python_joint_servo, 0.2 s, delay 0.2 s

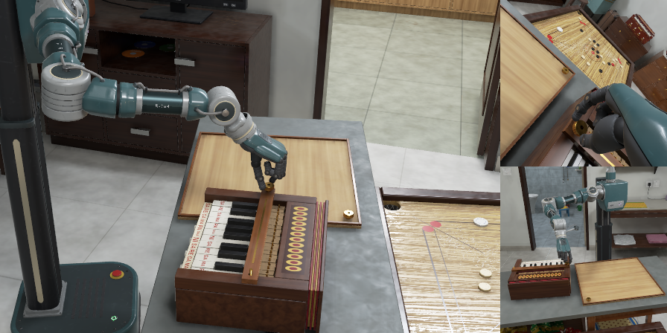R joints 42 82 -48 87 79 -46 8, 537 -498 155, 0 -1 -100, 100 -4 0, 3, tips 1 35 124, 28 59 124, 6 45 70, -10 42 62, -21 41 56. Torso joints 729. Base. Camera 311 -1855 960, 12 86 -49, 99 -12 2
arm.servo_j([0.726, 1.430, -0.844, 1.519, 1.377, -0.809, 0.134])
arm.gripper.move(0.003)
arm.move_thumb(0.001, 0.035, 0.124)
arm.move_index(0.028, 0.059, 0.124)
arm.move_middle(0.006, 0.045, 0.070)
arm.move_ring(-0.010, 0.042, 0.062)
arm.move_little(-0.021, 0.041, 0.056)
torso.move(0.729)
base.move(0.000, 0.000, 0.000)

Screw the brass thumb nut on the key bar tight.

arm.servo_j([0.728, 1.425, -0.843, 1.514, 1.377, -0.810, 0.131])
arm.gripper.move(0.000)
arm.move_thumb(0.013, 0.044, 0.123)
arm.move_index(0.023, 0.051, 0.122)
arm.move_middle(0.006, 0.045, 0.069)
arm.move_little(-0.022, 0.041, 0.056)
